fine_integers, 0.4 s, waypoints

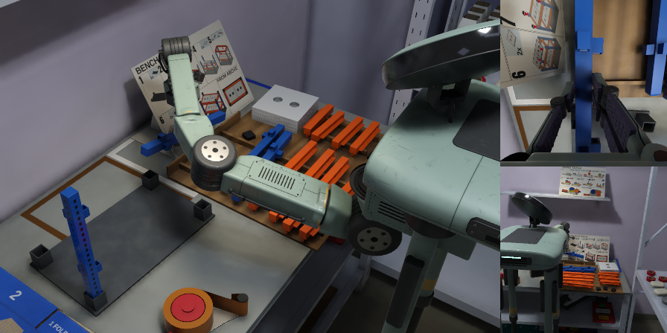R 845 -138 153, 3 -11 -99, -100 5 -4, 24. Base. Camera 2 837 1043, 42 -65 -63, -83 -55 2
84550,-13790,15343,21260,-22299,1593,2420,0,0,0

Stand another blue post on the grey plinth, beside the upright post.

86029,-68,20851,22841,-24516,-1281,1424,-11,-5,-1
